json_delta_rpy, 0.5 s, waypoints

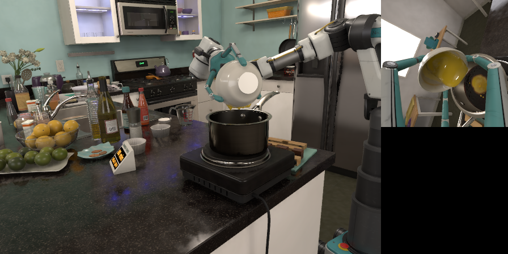R 681 -31 269, 27 91 -31, -9 -29 -95, 107, tips 0 -59 198, 50 31 199, -52 34 199. Base. Camera 1134 529 371, -45 -85 -28, -87 48 -5

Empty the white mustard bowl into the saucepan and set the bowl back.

{"arm": {"position": {"x": 3.3, "y": 12.8, "z": -1.2}, "rotation": {"roll": -15.0, "pitch": 4.4, "yaw": -0.5}, "grip": 0.53, "thumb": {"thumb_x": 0.0, "thumb_y": 36.7, "thumb_z": -4.5}, "index": {"index_x": -46.5, "index_y": -29.1, "index_z": -9.9}, "middle": {"middle_x": 47.9, "middle_y": -30.7, "middle_z": -9.8}}, "base": {"forward": 0.0, "left": -0.2, "turn_left": 0.0}}
